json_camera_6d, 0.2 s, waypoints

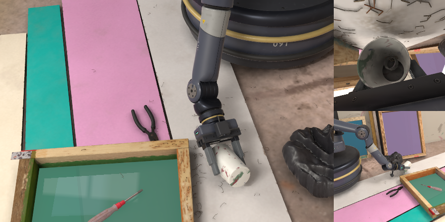R 162 146 1235, 29 91 -30, 92 -17 35, 67. Camera 1116, -7 -65 -76
{"arm": {"position": [0.162, 0.146, 1.235], "rotation": [-0.270, 0.378, 0.886, 0.919, -0.174, 0.354], "gripper": 0.067}}

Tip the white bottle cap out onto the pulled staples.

{"arm": {"position": [0.161, 0.146, 1.235], "rotation": [-0.272, 0.377, 0.885, 0.918, -0.172, 0.356], "gripper": 0.060}}
